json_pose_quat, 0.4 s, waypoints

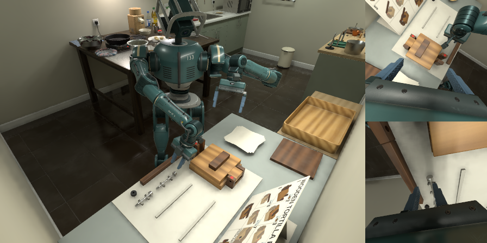R 557 -23 81, 6 -36 -93, 70 68 -21, 33. L 426 213 303, 45 -21 -86, -43 -90 0, 110. Base. Camera 1244 -28 824, -81 4 -59, 4 100 1
{"right": {"position": [0.557, -0.023, 0.081], "rotation": [0.097, 0.367, 0.912, -0.156], "gripper": 0.033}, "left": {"position": [0.426, 0.213, 0.303], "rotation": [0.056, 0.942, -0.213, 0.254], "gripper": 0.110}, "base": [0.000, 0.000, 0.000]}

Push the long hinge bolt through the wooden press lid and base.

{"right": {"position": [0.558, -0.024, 0.076], "rotation": [0.098, 0.365, 0.913, -0.154]}, "left": {"position": [0.426, 0.213, 0.302]}}
